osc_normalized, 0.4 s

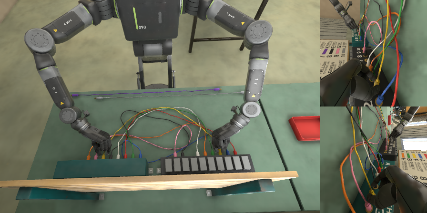R 630 -243 61, 72 2 -69, -1 100 1, 9, tips 15 30 124, 15 64 126, 7 43 74, -10 41 66, -22 39 59. L 645 288 62, 72 -4 -70, 3 100 -2, 1, tips 16 -35 124, 16 -57 125, 7 -45 63, -10 -43 56, -22 -42 51. Base. Camera 832 32 809, -50 -1 -87, 4 100 -3

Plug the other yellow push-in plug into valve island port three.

[0.002, 0.000, -0.002, 0.000, 0.000, 0.000, 0.81, 0.000, 0.000, 0.000, 0.000, 0.000, 0.000, 0.000, 0.000, 0.000, 0.000, 0.000, 0.000, 0.000, 0.000, 0.000, -0.026, 0.006, 0.001, 0.000, 0.000, 0.000, 0.99, -0.004, 0.015, 0.005, -0.001, -0.011, 0.006, 0.000, 0.000, 0.000, 0.000, 0.000, 0.000, 0.000, 0.000, 0.000, 0.000, 0.000, 0.000]
